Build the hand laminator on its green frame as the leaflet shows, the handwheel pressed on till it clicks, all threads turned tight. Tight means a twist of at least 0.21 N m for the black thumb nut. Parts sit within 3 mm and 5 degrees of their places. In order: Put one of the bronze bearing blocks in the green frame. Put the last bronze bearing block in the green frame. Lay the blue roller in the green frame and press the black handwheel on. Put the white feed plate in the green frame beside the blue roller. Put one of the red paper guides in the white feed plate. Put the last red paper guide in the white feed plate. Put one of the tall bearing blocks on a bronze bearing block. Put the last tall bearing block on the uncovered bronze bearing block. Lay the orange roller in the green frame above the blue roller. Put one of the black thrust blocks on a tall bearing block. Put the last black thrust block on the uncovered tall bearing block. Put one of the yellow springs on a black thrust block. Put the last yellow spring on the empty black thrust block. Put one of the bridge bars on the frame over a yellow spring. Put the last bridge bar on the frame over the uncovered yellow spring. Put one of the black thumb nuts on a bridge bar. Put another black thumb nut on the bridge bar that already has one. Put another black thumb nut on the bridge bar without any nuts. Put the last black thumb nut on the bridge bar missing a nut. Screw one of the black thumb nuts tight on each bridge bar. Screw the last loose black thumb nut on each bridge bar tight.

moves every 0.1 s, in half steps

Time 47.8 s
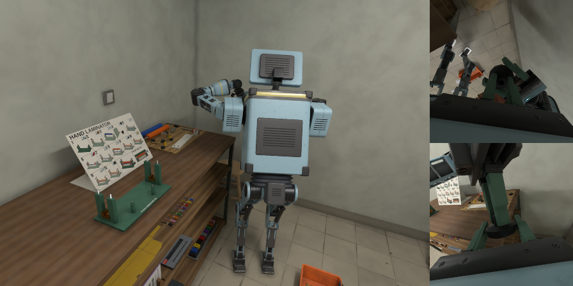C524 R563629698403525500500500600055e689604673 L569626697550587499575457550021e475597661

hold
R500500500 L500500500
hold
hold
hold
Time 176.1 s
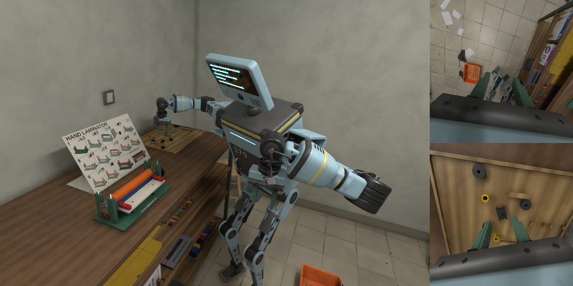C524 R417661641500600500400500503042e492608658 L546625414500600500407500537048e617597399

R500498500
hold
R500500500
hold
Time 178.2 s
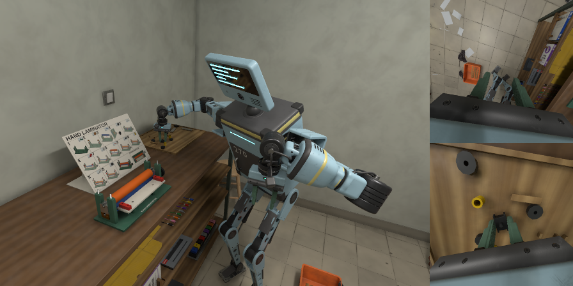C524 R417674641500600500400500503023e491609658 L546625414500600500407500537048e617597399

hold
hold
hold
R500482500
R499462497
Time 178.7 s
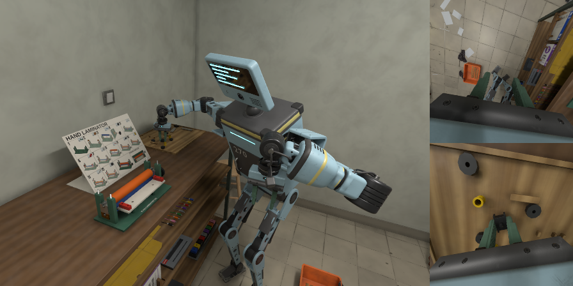C524 R417672641500600500400500503023e491608658 L546625414500600500407500537048e617597399

R498438487500498500500e500500500
R492422473500494500500e487500495
R484414453500488500500e470496489
R479416437500484500500e459492483
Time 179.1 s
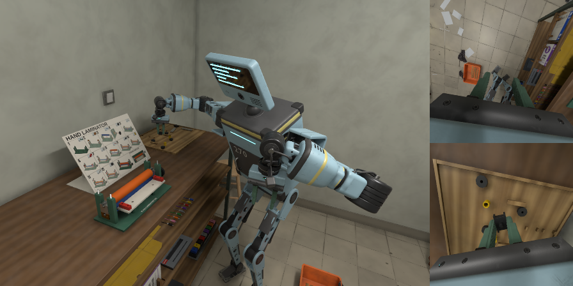C524 R415657636500600500400500498023e489608657 L546625414500600500407500537048e617597399

R476420426500482500500e449490477
R476424422500480500500e442488472
R475426419500478500500e436488466
R475432414499478497500
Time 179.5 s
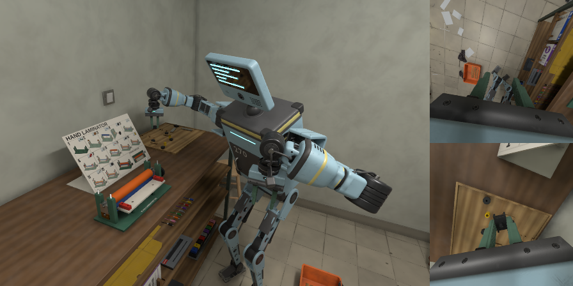C524 R410641619499600500401500483023e477606651 L546625414500600500407500537048e617597399

R478438409498478499500
R482448402500476500500
R486458398500474500500
R489470392500472500500
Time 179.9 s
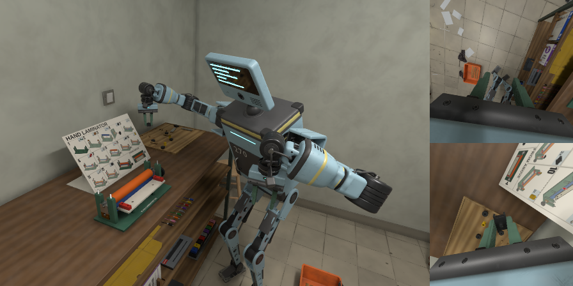C524 R405628596500600500407500463023e463603641 L546625414500600500407500537048e617597399

R495482389500470500500
R501488387500470500500
R507494388500470500500
R514498388498470499500e459486444
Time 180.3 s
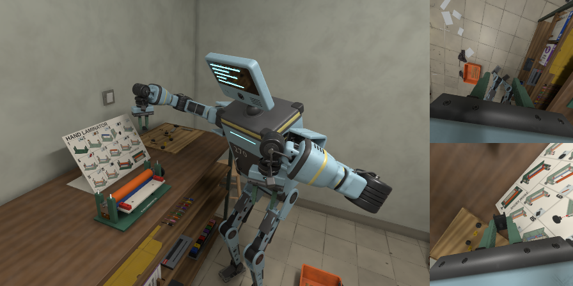C524 R405625572500600501418500443023e451600628 L546625414500600500407500537048e617597399

R522504390498472499500e465486446
R528506392499472502500e467488442
R534512393500470500500
R538510394498470499500
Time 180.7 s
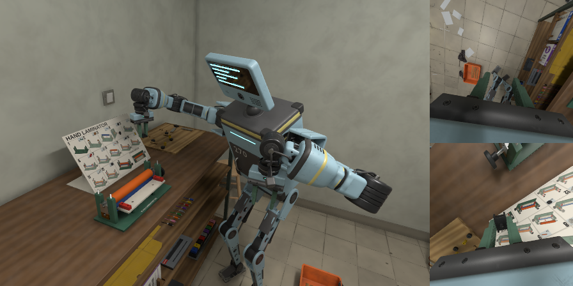C524 R411627548500600501432500427023e444598615 L546625414500600500407500537048e617597399

R544514396498472499500
R546516400498472499500
R553518404500472500500
R557520406500474500500e484498433
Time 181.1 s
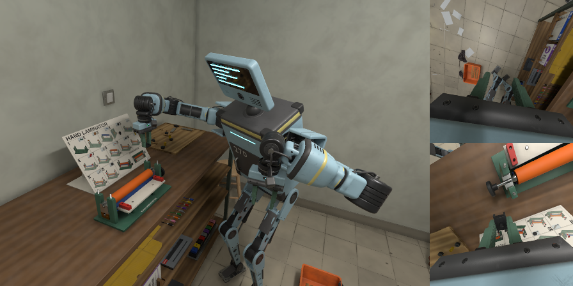C524 R420630529500600500447500415023e438598600 L546625414500600500407500537048e617597399

R555522414500476500500e488496437
R548520426498478499500
R534520448498484499500
R519518469500492500500
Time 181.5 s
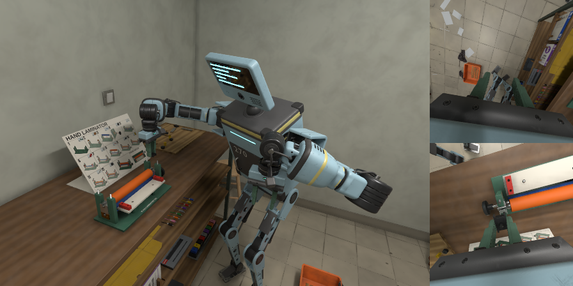C524 R430635512500600500461500408023e436598588 L546625414500600500407500537048e618597399

R507512486
hold
R500500500497500501500
hold
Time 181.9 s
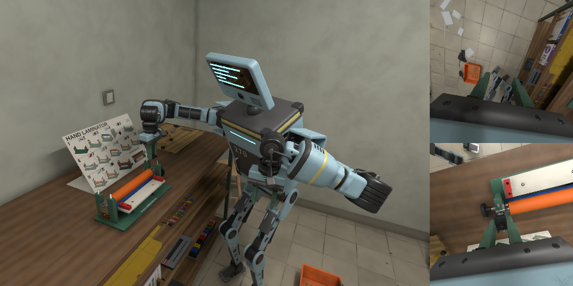C524 R431636511499600500462499408023e436599586 L546625414500600500407500537048e618597399

R501500503500500500500
R499502502
R499514502
R497526501502498501500
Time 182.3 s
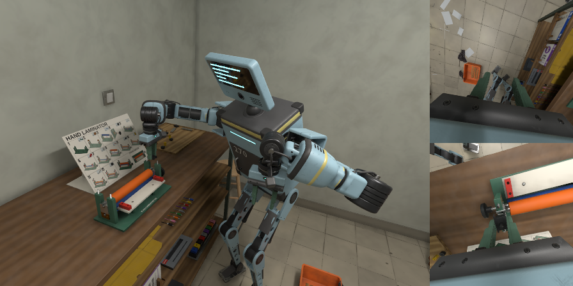C524 R431638512500600500462500408023e436599587 L546625414500600500407500537048e618597399

R497530501
R499526502
R499516502
hold
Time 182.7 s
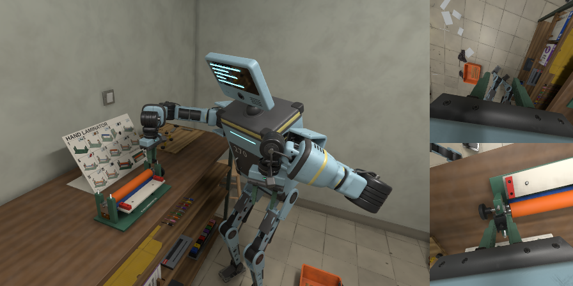C524 R430643512499600501462500407023e435602587 L546625414500600500407500537048e618597399

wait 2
R501502498
R501506498
R501508498500502500500
R500508500
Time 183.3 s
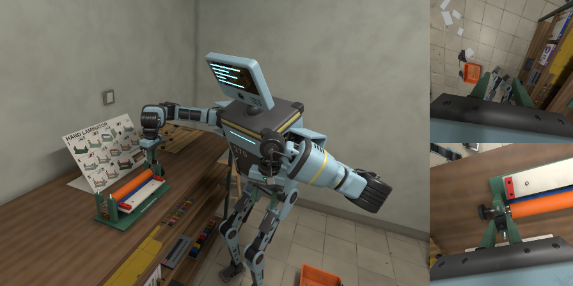C524 R431644512499600501462500407023e435602587 L546625414500600500407500537048e618597399

R500506500
hold
hold
hold
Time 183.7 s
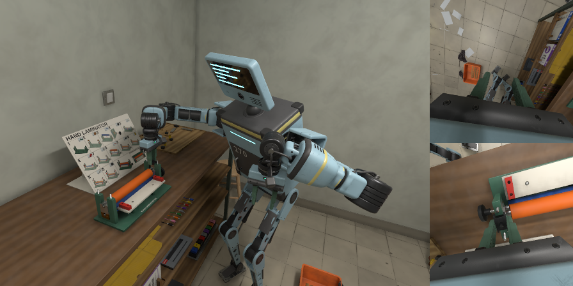C524 R431644512499600501462500408023e435602587 L546625414500600500407500537048e618597399

R500512500
R500526500
R499532502
R500528500
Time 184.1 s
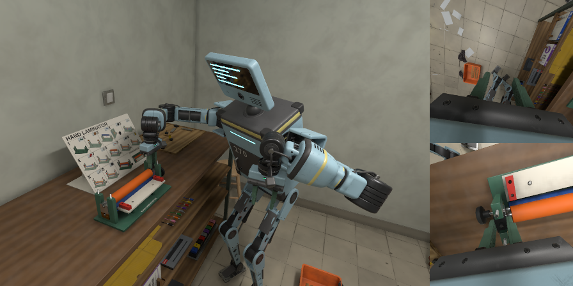C524 R431650512499600501462500408023e435604587 L546625414500600500407500537048e618597399

R500520500
R500514500
hold
hold
hold
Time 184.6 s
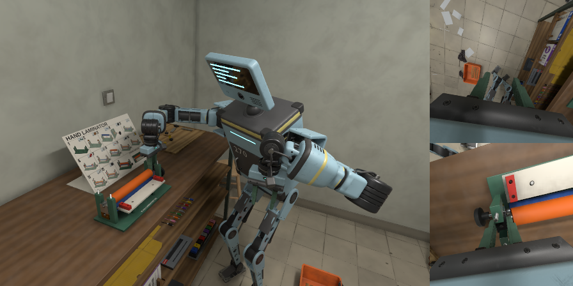C524 R431652512499600501462500408023e435606588 L546625414500600500407500537048e618597399

R500502500500500500510
R500502500500500500505
hold
R498500499
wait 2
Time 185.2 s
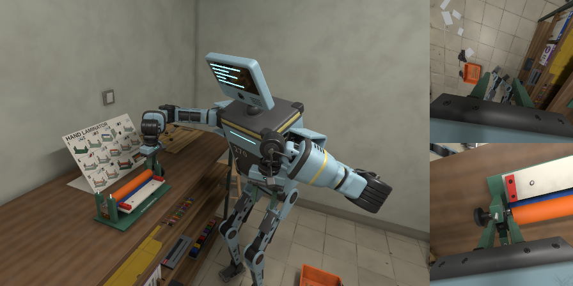C524 R430652512499600501462500408028e435606588 L546625414500600500407500537048e618597399

hold
R500482500
R500460500
R500434500
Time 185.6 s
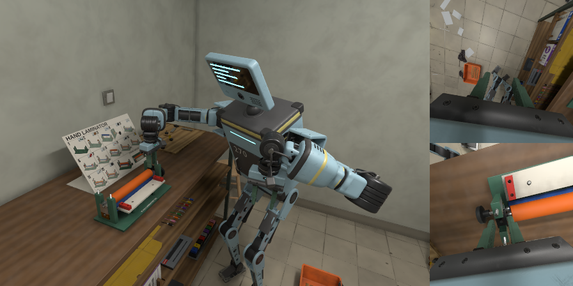C524 R430646512499600500462500408028e435604587 L546625414500600500407500537048e618597399

R498420508500500500507
R490428540500502500500e505466537
R479450577500504500500
R473474601500504500500
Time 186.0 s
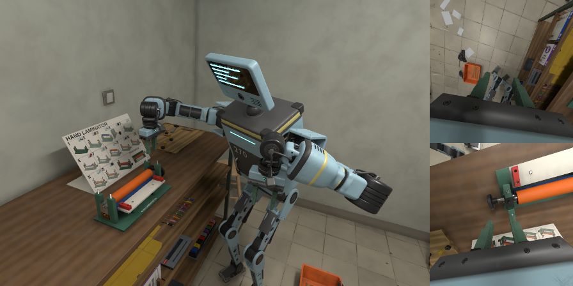C524 R428633523499600500460500408035e437598594 L546625414500600500407500537048e617597399

R472490609500504500500
R473500610500506500500
R473502610500506500500
R472502609501504498500
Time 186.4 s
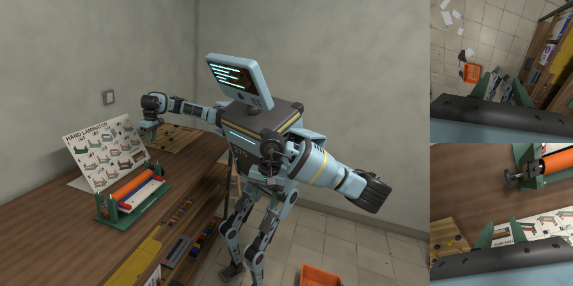C524 R422633547499600500457499410035e443600615 L546625414500600500407500537048e617597399

R472500609501504498500
R472500609500506500500
R472500609502506501500
R472502609502506501500
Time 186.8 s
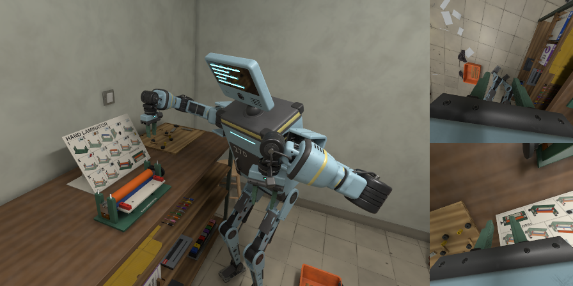C524 R416633570499600500453499412035e453602631 L546625414500600500407500537048e617597399

R472502609500506500500
R472508609500506500500
R472512609
R472516608502504501500
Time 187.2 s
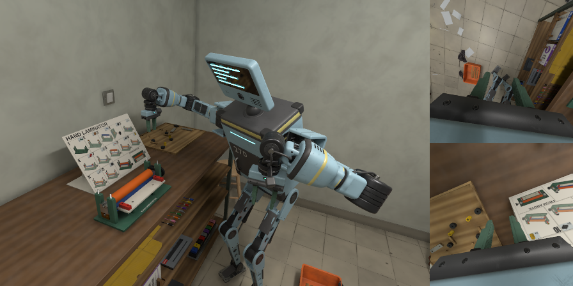C524 R411635594500600499450499413035e464603643 L546625414500600500407500537048e617597399

R472520608502506501500
R473526606500506500500e535508528
R473532606500506500500e528512524
R474536604502506501500
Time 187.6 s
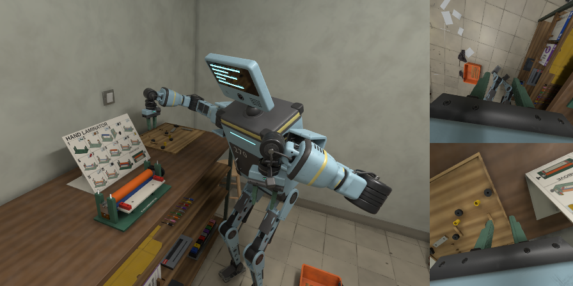C524 R405641617500600499446499416035e472605649 L546625414500600500407500537048e617597399

R473536603502504501500
R475544602503504499500
R474544600502506501500
R474546600
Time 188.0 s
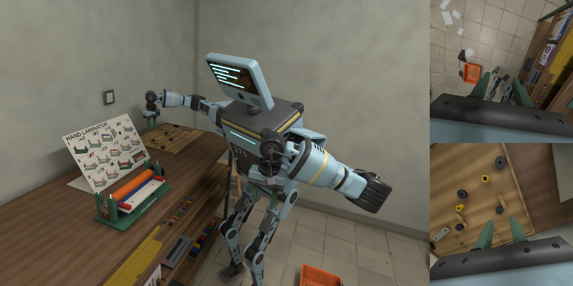C524 R400650639500600500443500418035e476604651 L546625414500600500407500537048e618597399

R475546598500504500500
R475544591500504500500
R478540579502504501500
R483530557
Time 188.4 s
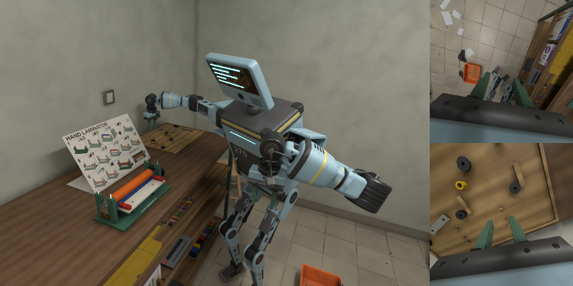C524 R396659658500600500441500419035e473604649 L546625414500600500407500537048e618597399

R489518537500502500500
R493508517
R497504505
hold
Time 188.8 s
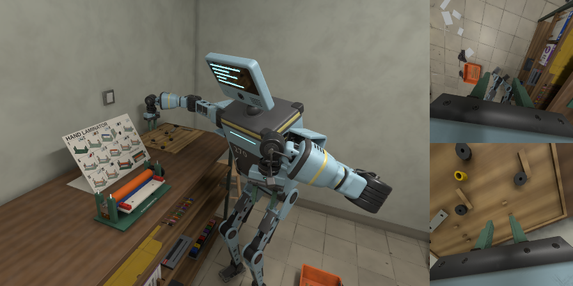C524 R395661662500600499441500420035e470605647 L546625414500600500407500537048e618597399

hold
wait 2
B497498498
B487493492
B473486484
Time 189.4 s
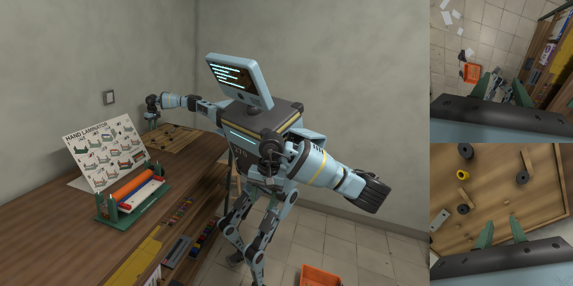C524 R396661664501600500440500420035e472605650 L545625416500600501408500538048e617597401

B461480477
R504500509499500502500 B453476472
B450475471
B453476472
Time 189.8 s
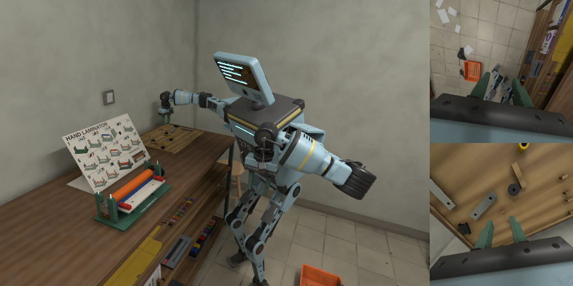C524 R416661698500600500434500425035e491605677 L545625438500600500411500545048e615597417

B461480477
B473485483
B487493492
hold
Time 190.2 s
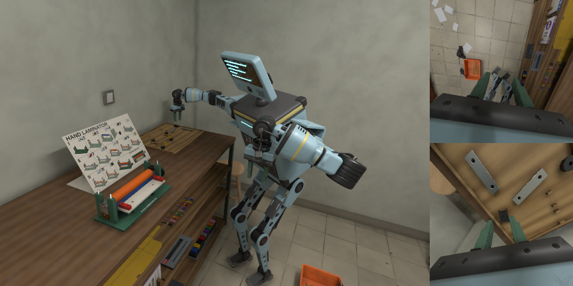C524 R431661719499600499430499429035e504605694 L547624454500600500413500550048e615597428

hold
hold
hold
hold
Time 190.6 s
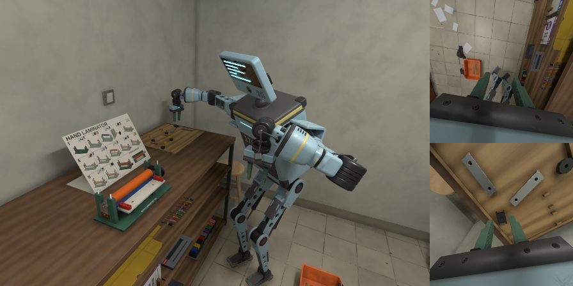C524 R430661717500600500430500428035e503605693 L546625452500600500413500550048e615597427

hold
hold
hold
hold
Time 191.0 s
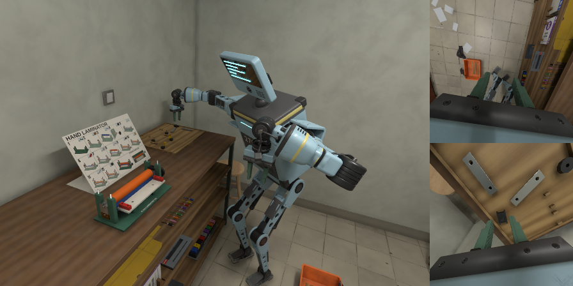C524 R430661717500600500430500429035e504605693 L546625452500600500413500550048e615597427

R499512502500500500494
R499524502
R499536502500502500500
R499544502
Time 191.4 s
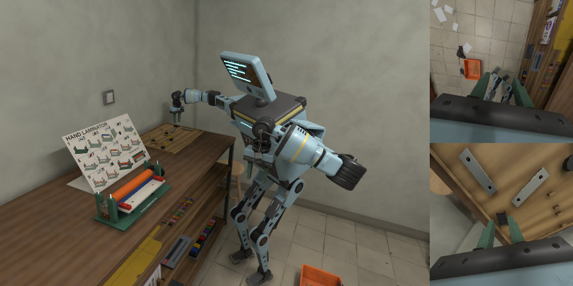C524 R430666718500600500430500429029e503605693 L546625452500600500413500550048e615597427

R500540500
R500532500
R500524500
R500518500
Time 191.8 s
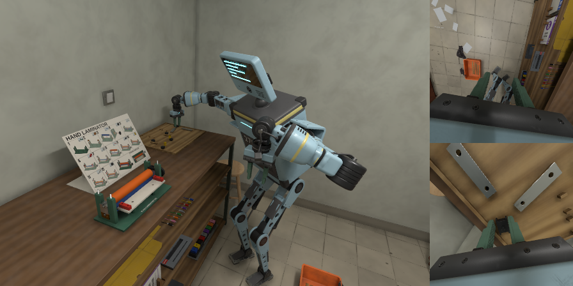C524 R430673718500600500429500429029e502605692 L546625452500600500413500550048e615597427

R500510500
R500504500
hold
hold
R500500500500500500471
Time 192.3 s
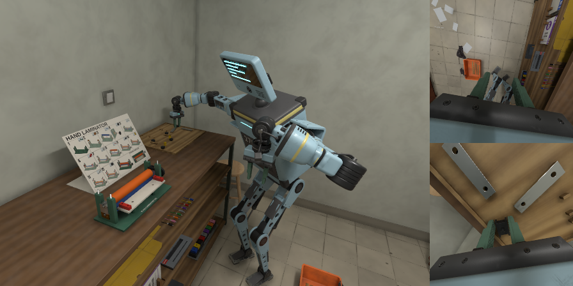C524 R430674718500600500429500429029e502606692 L546625452500600500413500550048e615597427

hold
hold
hold
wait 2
R500484500
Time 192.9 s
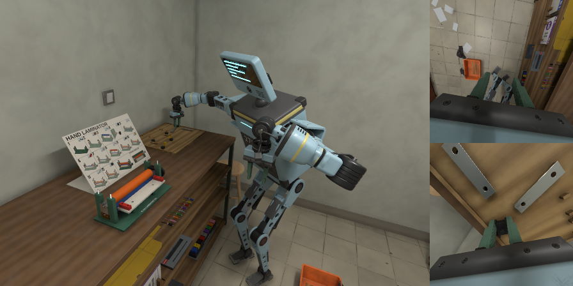C524 R430674718500600500429499429023e502606692 L546625452500600500413500550048e615597427

R499466497
R501448480
R503440456500498500500
R505446421500494500500
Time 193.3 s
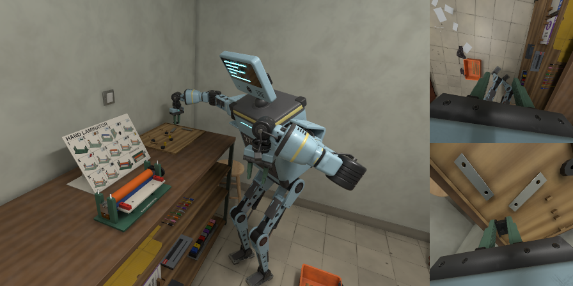C524 R430664713499600500430499429023e505604694 L546625452500600500413500550048e615597427

R505460392501494498500e521500511
R506470377501494498500e515504506
R507474372498492499500
R508478373498492499500
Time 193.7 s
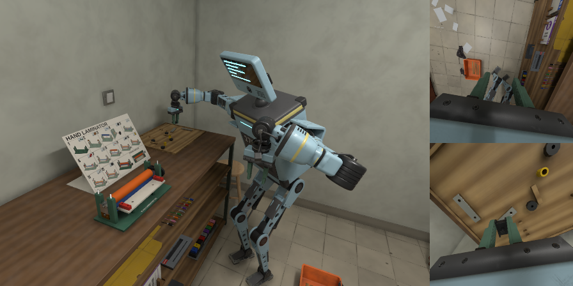C524 R431657689500600501434500425023e508604695 L546625452500600500413500550048e615597427

R507476372498492499500
R507476370498492499500
R507478370498494499500
R508478373498494499500
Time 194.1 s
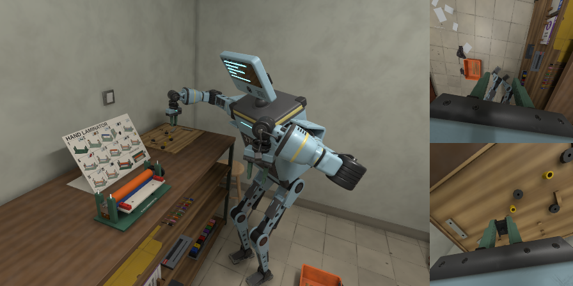C524 R433652661500600501438500422023e503604693 L546625452500600500413500550048e615597427

R508478373498492499500
R508480373498492499500
R507480370498492499500
R507480372498492499500
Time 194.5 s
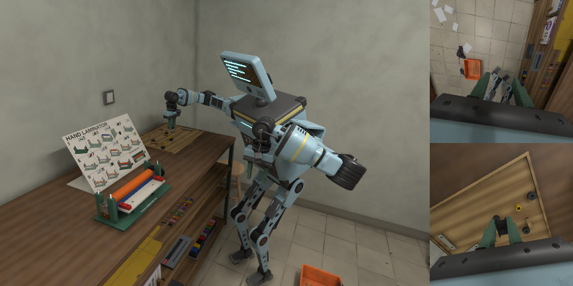C524 R434647634500600500442500418023e490604685 L546625452500600500413500550048e615597427

R508480373500494500500e433496439
R508480373500494500500e434490431
R507480372500492500500e435490422
R507484372498492499500
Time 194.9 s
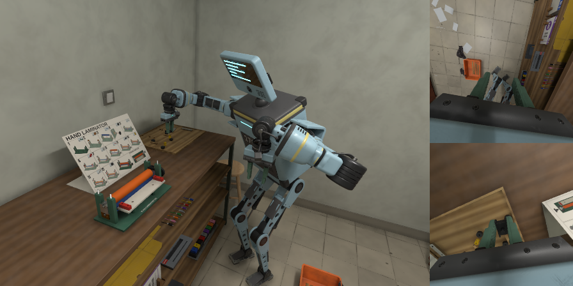C524 R435642606500600501447501415023e476603670 L546625452500600500413500550048e615597427

R508484373498492499500
R508484373498492499500
R508486373500494500500
R508486373500494500500e462488392
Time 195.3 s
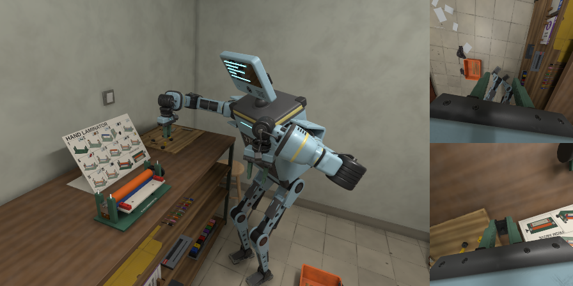C524 R437639579501600501451501413023e464602648 L546625452500600500413500550048e615597427

R509486371499492502500e471482388
R507488370499492502500
R507488372499492502500
R507494375500492500500
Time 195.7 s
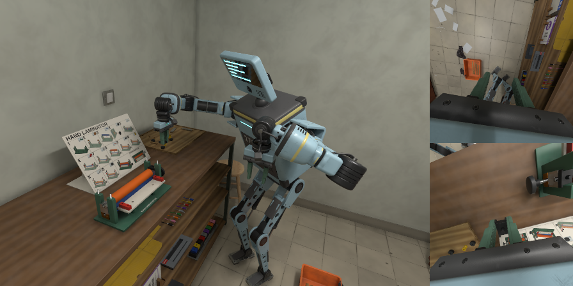C524 R438636551500600501456501410023e459599623 L546625452500600500413500550048e615597427

R508492378498494499500
R507494393497494501500
R506494412499494502500
R503496438
